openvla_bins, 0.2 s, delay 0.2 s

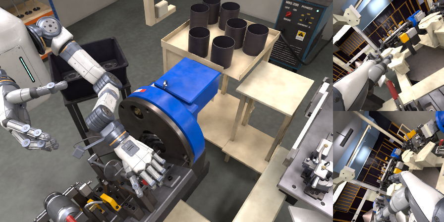R -212 -1 485, 99 -5 -12, -2 86 -51, 96, tips 15 -12 123, 21 106 124, 4 106 125, -13 107 122, -28 104 102. L -59 203 736, 30 77 56, -72 -21 67, 0, tips 65 -96 80, 23 -80 105, 5 -84 111, -13 -78 106, -32 -68 91. Camera 1887, -3 -66 -75

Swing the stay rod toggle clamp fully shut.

128 128 128 128 128 128 255 128 128 128 128 128 128 128 128 128 128 128 128 128 128 128 135 142 135 128 128 128 0 128 128 128 128 128 128 128 128 128 128 128 128 128 128 128
